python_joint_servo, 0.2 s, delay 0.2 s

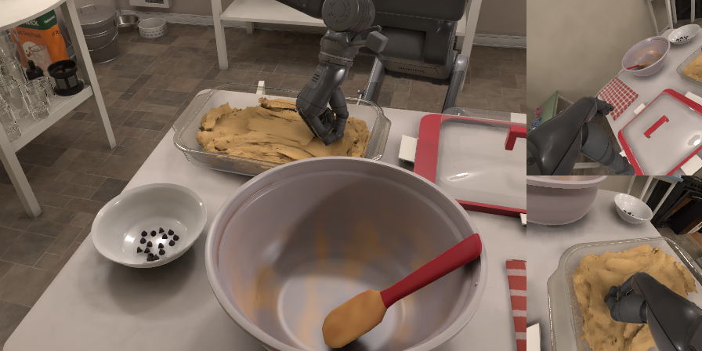R joints 106 14 -99 88 -110 82 -59, 566 15 16, -5 32 -95, 77 -60 -24, 0, tips 35 67 98, 21 42 63, 6 40 63, -10 38 58, -22 37 55. L joints 142 71 -87 96 92 -97 26, 455 402 320, 0 0 -100, -100 0 0, 96, tips 15 12 123, 21 -106 124, 4 -106 125, -13 -107 122, -28 -104 102. Torso joints 173. Base. Camera 1280 257 558, -68 -37 -64, -44 90 -6
right.servo_j([1.844, 0.237, -1.728, 1.533, -1.924, 1.430, -1.036])
right.gripper.move(0.000)
right.move_thumb(0.035, 0.067, 0.098)
right.move_index(0.021, 0.042, 0.063)
right.move_middle(0.006, 0.040, 0.063)
right.move_ring(-0.010, 0.038, 0.058)
right.move_little(-0.022, 0.037, 0.055)
left.servo_j([2.479, 1.240, -1.518, 1.682, 1.614, -1.699, 0.448])
left.gripper.move(0.096)
left.move_thumb(0.015, 0.012, 0.123)
left.move_index(0.021, -0.106, 0.124)
left.move_middle(0.004, -0.106, 0.125)
left.move_ring(-0.013, -0.107, 0.122)
left.move_little(-0.028, -0.104, 0.102)
torso.move(0.173)
base.move(0.000, 0.000, 0.000)

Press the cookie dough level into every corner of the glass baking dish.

right.servo_j([1.819, 0.215, -1.740, 1.540, -1.924, 1.429, -1.004])
right.move_thumb(0.034, 0.065, 0.102)
right.move_middle(0.005, 0.040, 0.064)
right.move_ring(-0.010, 0.038, 0.059)
left.servo_j([2.480, 1.236, -1.518, 1.676, 1.613, -1.700, 0.445])
torso.move(0.172)
